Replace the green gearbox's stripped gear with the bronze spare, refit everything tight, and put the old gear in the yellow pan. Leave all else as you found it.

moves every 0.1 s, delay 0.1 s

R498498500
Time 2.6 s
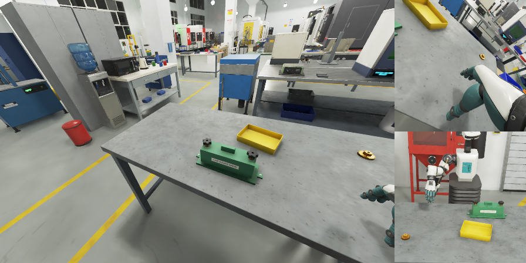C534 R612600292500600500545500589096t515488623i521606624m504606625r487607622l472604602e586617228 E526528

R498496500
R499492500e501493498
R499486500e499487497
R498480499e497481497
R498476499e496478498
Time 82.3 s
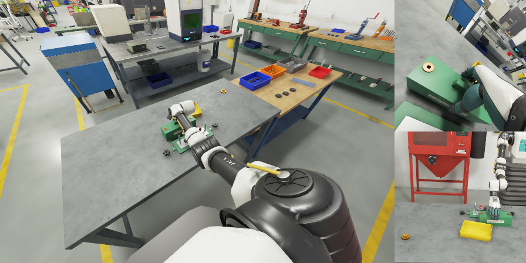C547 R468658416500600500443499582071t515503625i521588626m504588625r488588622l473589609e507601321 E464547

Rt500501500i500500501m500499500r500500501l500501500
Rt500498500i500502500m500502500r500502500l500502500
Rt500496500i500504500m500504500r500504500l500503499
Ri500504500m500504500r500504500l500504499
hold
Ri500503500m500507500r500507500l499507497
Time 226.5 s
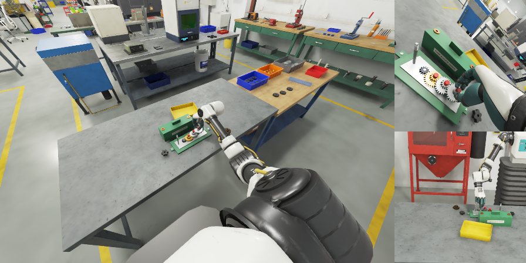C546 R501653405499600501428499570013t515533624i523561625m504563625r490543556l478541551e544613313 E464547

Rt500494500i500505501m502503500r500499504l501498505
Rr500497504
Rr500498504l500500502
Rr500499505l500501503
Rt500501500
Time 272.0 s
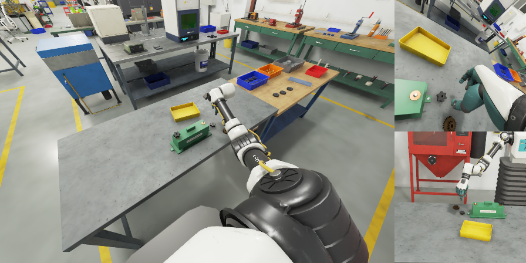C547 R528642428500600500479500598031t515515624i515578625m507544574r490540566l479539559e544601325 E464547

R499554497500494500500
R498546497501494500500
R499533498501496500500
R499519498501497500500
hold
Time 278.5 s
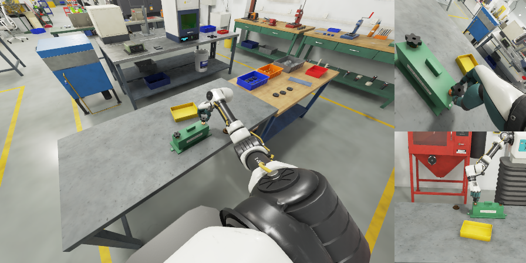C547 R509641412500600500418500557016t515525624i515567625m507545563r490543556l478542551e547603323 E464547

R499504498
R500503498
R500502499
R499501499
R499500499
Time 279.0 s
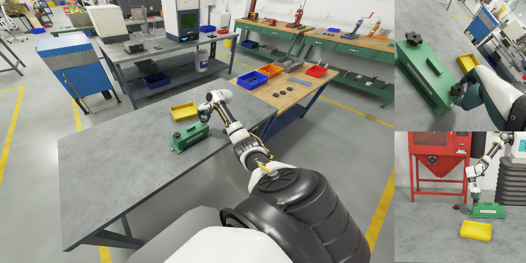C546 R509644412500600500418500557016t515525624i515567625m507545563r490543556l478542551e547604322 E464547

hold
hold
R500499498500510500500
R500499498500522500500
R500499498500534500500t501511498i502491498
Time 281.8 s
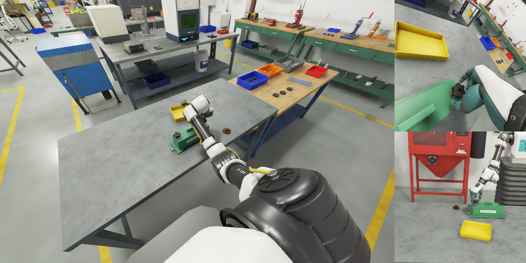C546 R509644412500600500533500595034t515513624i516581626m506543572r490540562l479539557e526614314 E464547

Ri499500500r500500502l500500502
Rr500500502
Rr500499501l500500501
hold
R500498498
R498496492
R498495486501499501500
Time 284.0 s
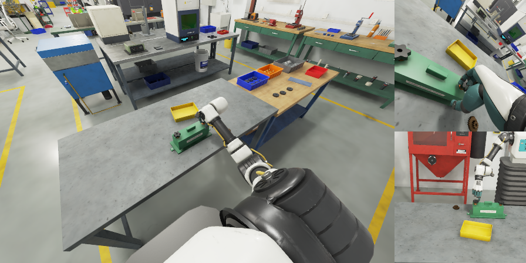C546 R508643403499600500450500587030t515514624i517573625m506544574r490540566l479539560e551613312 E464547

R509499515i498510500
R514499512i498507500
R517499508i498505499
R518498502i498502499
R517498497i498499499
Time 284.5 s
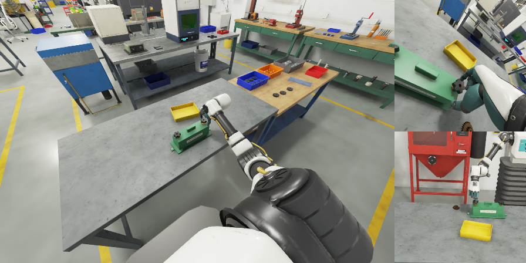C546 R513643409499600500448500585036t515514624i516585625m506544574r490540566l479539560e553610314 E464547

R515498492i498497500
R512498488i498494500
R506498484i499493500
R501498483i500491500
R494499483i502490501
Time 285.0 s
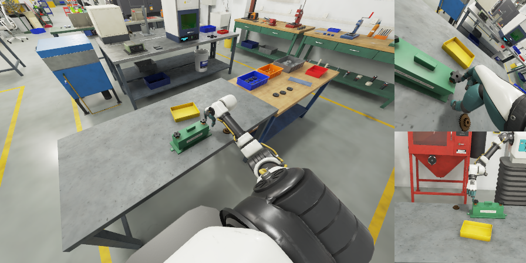C547 R519643405499600500449499586037t515513624i512587625m506544574r490540566l479539560e562609311 E464547

R488499483i503489501
R482499486i503491500
R480499491
R480499498i502500500
R483499504i501503501
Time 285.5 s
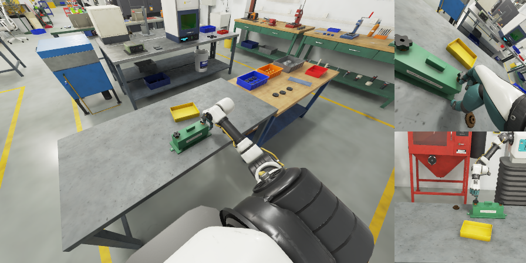C546 R513643400499600500449500586030t515514624i515573625m506543574r490540566l479539560e558613309 E464547

R488500510i500506501
R492500513i500508501
R498500515500500499500i499510501
R503499516i498511500
R509499515i498509500
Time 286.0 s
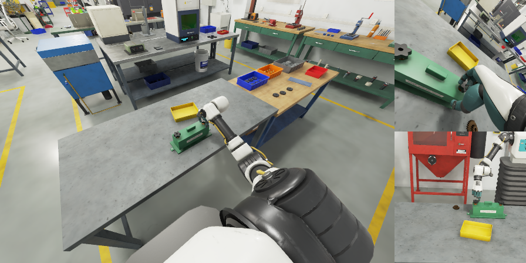C546 R509643405499600500448500585031t515514624i517577626m506544574r490540566l479539560e550612313 E464547

R514499512
R517498508i497504499
R518498503i497501499
R516498497i498499499
R514498491i499495500
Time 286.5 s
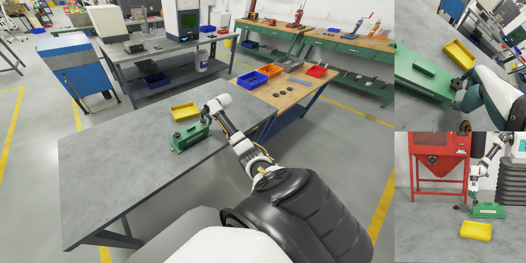C547 R515643409500600500448500586037t515514624i514588625m506544574r490540566l479539560e555609314 E464547

R510498487i500493500
R505498484i501491501
R499498482i502490501
R492499481i503489501
R486499483i503491500
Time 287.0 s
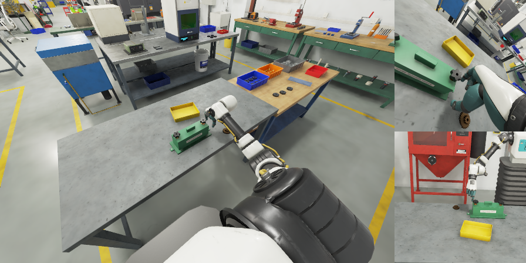C547 R518643403500600500449500586034t515513624i513581625m506544574r490540566l479539560e562610309 E464547

R482499487
R481499494i502499500
R481499499
R484499504i501503501
R487500508i501505501
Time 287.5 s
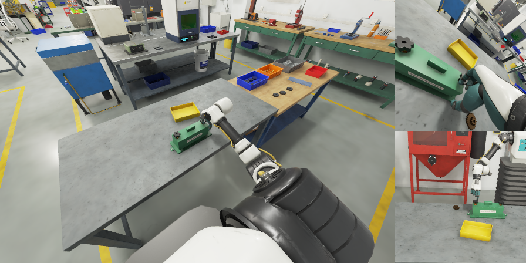C546 R511643400500600500449500586030t515514624i516573625m506543574r490540566l479539560e556613309 E464547

R491499512i500507501
R495499514i500508500
R502499515i499510500
R508499515i498510500
R514499512i498507500
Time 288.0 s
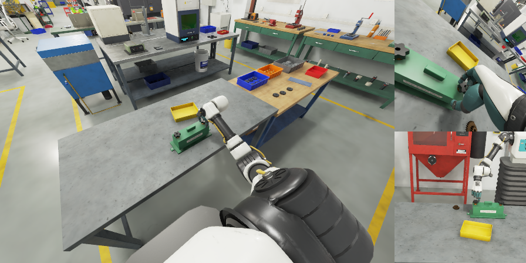C546 R509643406500600500448500586033t515514624i517580626m506544574r490540566l479539560e550612314 E464547

R517498508i498504499
R518498503i497502499
R517498498i497499499
R515498492i498497500
R511498487i499494500
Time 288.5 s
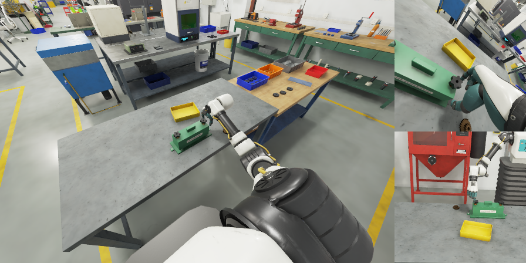C547 R516644409500600500448500586037t515514624i514588625m506544574r490540566l479539560e556609313 E464547

R505498484i500492501
R500498483i501491501
R494498483i502491501
R489498484i502492500
R484498488i502494500
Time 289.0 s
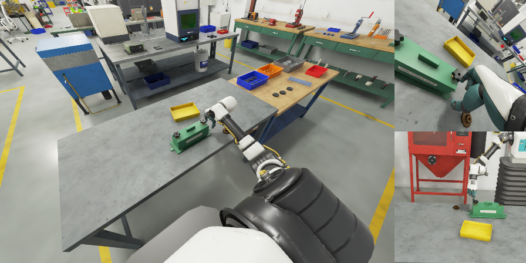C546 R517643402500600500449500586033t515513624i513580625m506543574r490540566l479539560e562610309 E464547

R481499492i502498500
R480499498
R482499503i502502500
R486499509i502504500
R491499512i501506500
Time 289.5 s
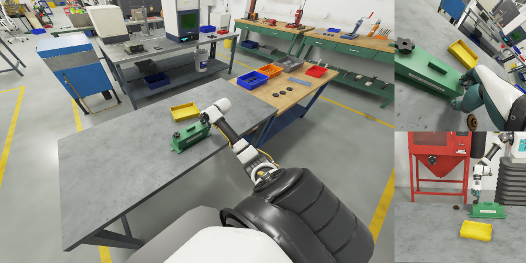C546 R510643401500600500449500586030t515514624i516574625m506543574r490540566l479539560e554613310 E464547

R496499515i500508501
R502499515i499509501
R508499515i499509500
R513499513i498506500
R517498508i498504500
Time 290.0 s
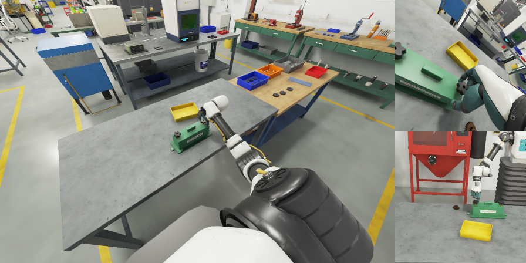C546 R510644408499600499448500586034t515514624i517582626m506544574r490540566l479539560e551611314 E464547

R518498503
R518498497i497499499
R515498494i497497499
R510498493i498493499
Ri499490500
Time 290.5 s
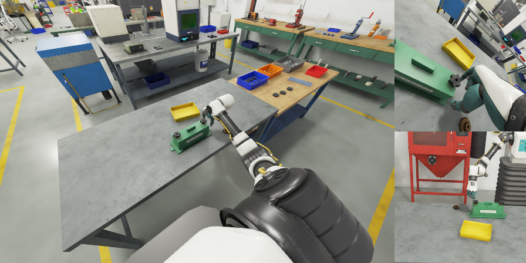C547 R517644408500600500448500586038t515514624i514589625m506544574r490540566l479539560e557609313 E464547

Ri501490500
Ri501492501
hold
R499498499i501497501
hold
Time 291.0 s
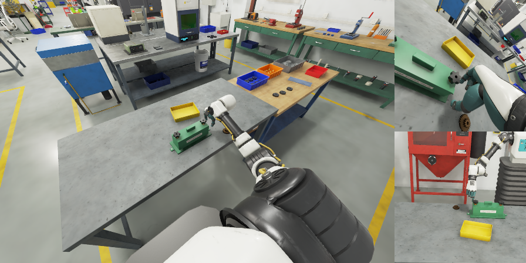C546 R518644408500600500449500586032t515514624i514578625m506543574r490540566l479539560e558609313 E464547

R499498500i502499500
hold
Ri501501500
Ri501502500
hold
Ri501503500
R500499500i501503500
R504498503i501504500
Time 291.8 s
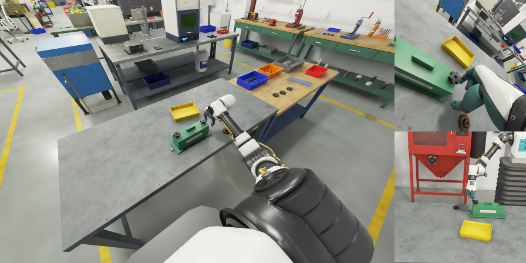C546 R518644408500600500449500586032t515514624i515577625m506544574r490540566l479539560e557609313 E464547

R503498508500496500500
R499499514500489500500i500503500
R492499515500484500500i499500500
R486498511500482500500
R483497505501482500500
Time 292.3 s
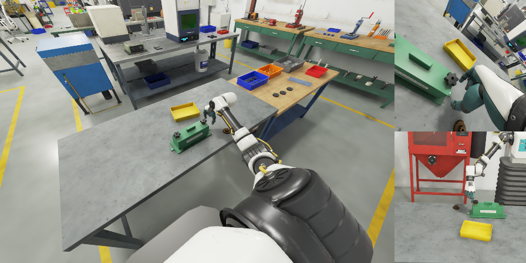C546 R517644413500600499436500577034t515514624i515581625m506544574r490540566l479539560e552605320 E464547

R482497500501481500500
R485498496500482500500
R487500492500482500500
R491501491500486500500
R495500494500492500500
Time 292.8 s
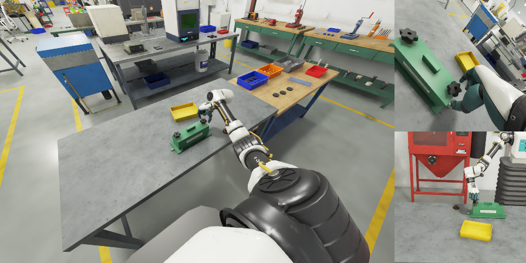C546 R510644413500600500416500554033t515514624i515581625m506544574r490540566l479539560e546602324 E464547

hold
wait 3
R500498498
R501498498
hold
R501498498
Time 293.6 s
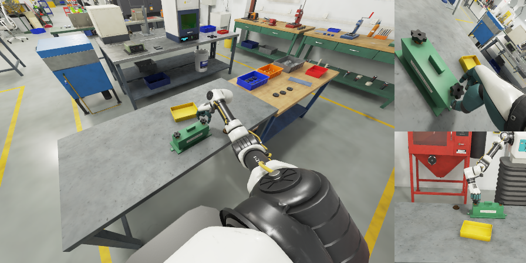C546 R510645412500600499413500550033t515514624i515581625m506544574r490540566l479539560e545602324 E464547

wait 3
Rt500505500i500495500
hold
Ri500495500
Rt500504500i500495500
Rt500504500i500495500
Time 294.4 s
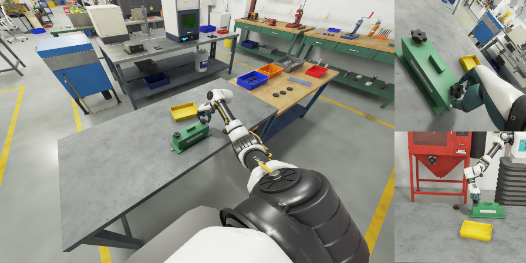C546 R510645412500600499413500550026t515518624i515576625m506544574r490540566l479539560e546602324 E464547

Ri500495500
Rt500504500i500495500
Rt500504500i500495500
Rt500504500i500499500
Rt500501500i500498500
Rt500512497i501487497m500500499r500500499l500500499
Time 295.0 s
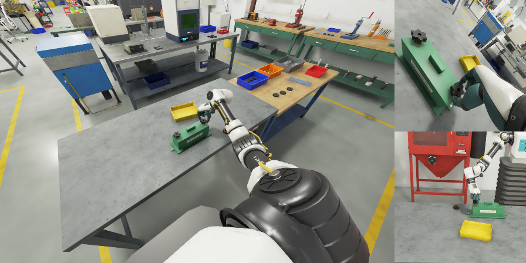C546 R510645412500600499413500550018t516524625i515570626m506543574r490540566l479539559e546602324 E464547

Rt501523493i503475492m500500497r500500497l501500497
Rt503530489i505468488
Rt502529490m500500497r500500497l501501497
Rt503530489m500500497r500500497l501501497
Rm500500497
Rm500500497r500500497l500500498
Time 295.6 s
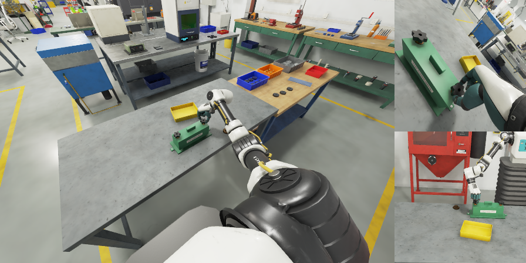C546 R510645412500600499413500550014t516526624i515567625m506544569r490540561l479540555e546602324 E464547

Rm500500497r500501497l500500498
hold
R500497499501502500500t502529489i505471488m500500497r500501498l500501498
R500497499501510500500
R501497499500521500500
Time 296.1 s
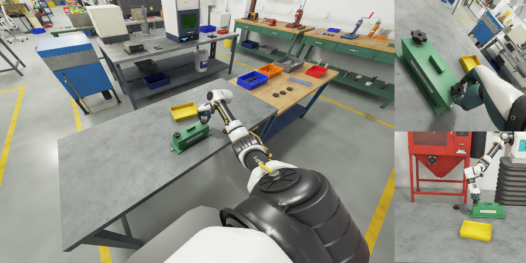C546 R509645412500600500416500554014t515527624i515567625m506544565r490541558l479540552e546603323 E464547

R501497500500532500500m500501498r500501499l500501499
R501497500500538499500
R501497500501541499500
R501497500501542499500r499501499
R501497500501543499500t506531489i506469488
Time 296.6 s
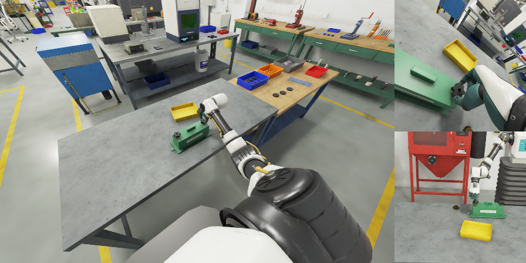C546 R509645412500600499461501592014t511526624i515566625m506545563r490542557l478541551e544612315 E464547

R502497500501542499500
R503497500501538499500t510532489r500501499
R503497499500531499500t513534488
R504497498500520498500
Rt517533488
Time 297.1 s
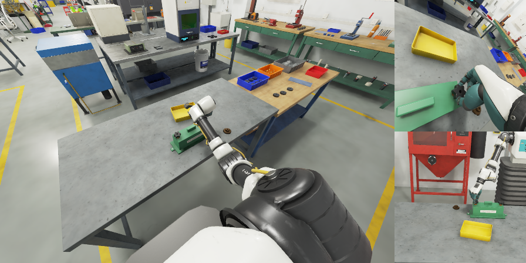C547 R509645412499600500514501599012t505527623i515564625m506544563r490543556l478541551e532614313 E464547

hold
Rt519533488
hold
Rt510517496i502484495
Rt499500500i500499500
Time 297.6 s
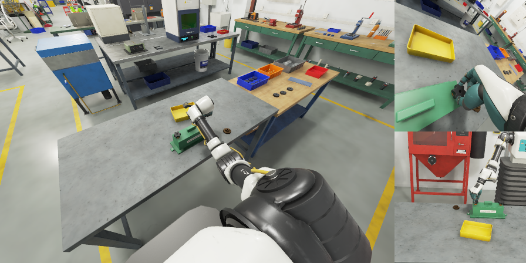C547 R509645412499600500515500599012t507528623i516565625m506544563r490543556l478541551e532614313 E464547

Rt499498500i500502500
Rt499496500i499503500
Rt502490499i499509499m500499503r500499502l500499501
Rt505486500i498513499m500499506r500497503l501497503
R502498498500501500500t508487500i498513499r500498506l501498505
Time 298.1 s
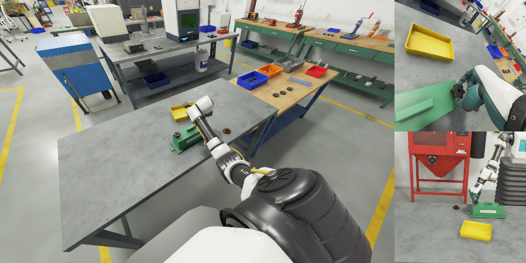C546 R510645412500600500517500599026t508518623i516575625m506544565r490542557l478540552e531614313 E464547

Rt506496501i499505500m500500506r500499504
Rt503501501i500499501m500500506r500500503
Rt501504501r500500502l500500502
Rr500500502
Ri500499500m500500501r500500502l500500502
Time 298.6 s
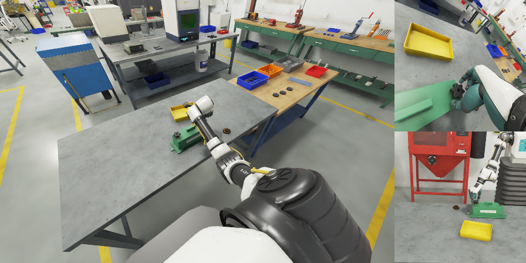C546 R510645412500600500517500598030t514516625i515579626m506543574r490540563l478539557e531614313 E464547

Rr500500502
Rr500500502l501500502
Rr500500502
R500497499
R500493499
R500488499
R500485498
R500485498
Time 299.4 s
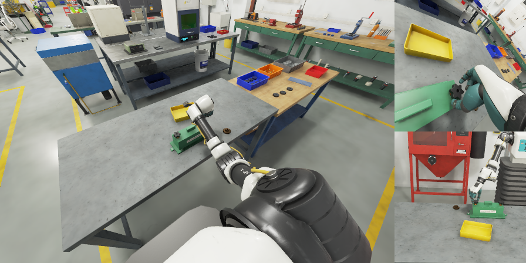C546 R510642412500600500517500598030t514516625i515578626m506543574r490540566l479539559e531614314 E464547

R499489498
hold
R499498499
hold
hold
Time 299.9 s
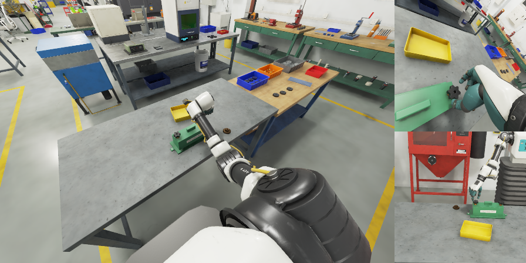C546 R510639412500600500517500598030t514516625i515578626m506543574r490540566l479539559e531613315 E464547

Rt501499500i500501500m500500501
R500498498t500493501i502508501m499501512
Rt500483501i504518501m498510532
Rt500477499i506521499m499538547
Rt501479497i506519497m501560538
Ri505511497m502546520
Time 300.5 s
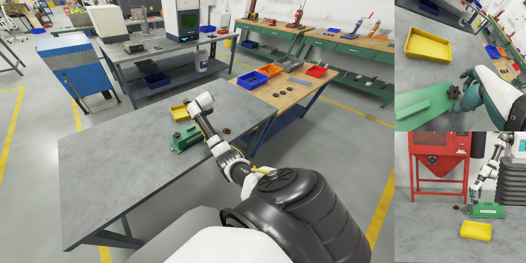C546 R510639412500600500517500598079t515494625i521600626m504575622r490540566l479539559e531613315 E464547

Rm502527502
Rm500511500
Ri501501500m500508499
hold
R503500499500499500500t499517502i500483502m500489500
